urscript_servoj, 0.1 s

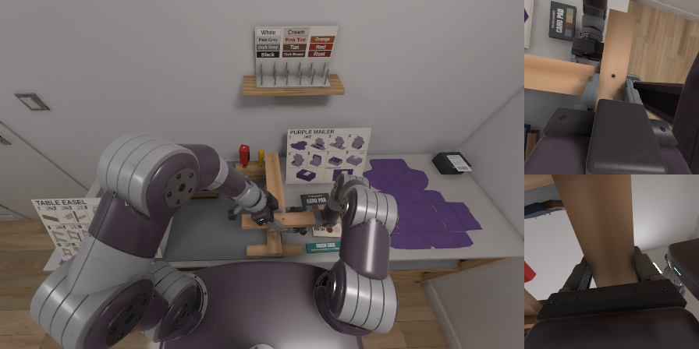R joints 17 71 46 62 -108 -90 4, 358 -56 156, -2 100 0, -100 -2 5, 70. L joints -28 -5 51 108 69 32 -122, 294 -60 309, -4 -53 -85, -100 -1 6, 44. Torso joints 857. Base. Head -1 53. Camera 15 -2 925, 60 -1 -80, -2 -100 0
servoj([0.2908, 1.2423, 0.8021, 1.0835, -1.8783, -1.5697, 0.0657]) # right
rq_move(66) # right
servoj([-0.4920, -0.0890, 0.8861, 1.8815, 1.2057, 0.5501, -2.1333]) # left
rq_move(134) # left
set_torso([0.857])
set_base([0.000, 0.000, 0.0000])
set_head([-0.0223, 0.9246])

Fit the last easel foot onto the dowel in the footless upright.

servoj([0.2917, 1.2443, 0.8013, 1.0821, -1.8785, -1.5707, 0.0664]) # right
rq_move(93) # right
servoj([-0.4886, -0.0841, 0.9166, 1.8646, 1.2314, 0.5491, -2.1656]) # left
rq_move(161) # left
set_base([0.000, 0.000, 0.0001])
